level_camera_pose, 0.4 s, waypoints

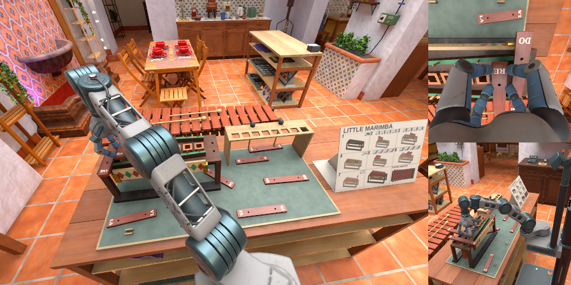R -344 463 463, 0 100 0, -80 0 60, 44, tips 0 -32 156, 31 0 157, 0 31 157, -32 0 157. Base. Head -8 43. Camera 724, 0 68 73, 100 0 0
R414616366500600500420500560044t500500500i500500500m500500500r500500500 B500500500 E500500

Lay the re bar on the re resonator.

R414616364500600500420500560029t500518492i471500486m497471485r530500486
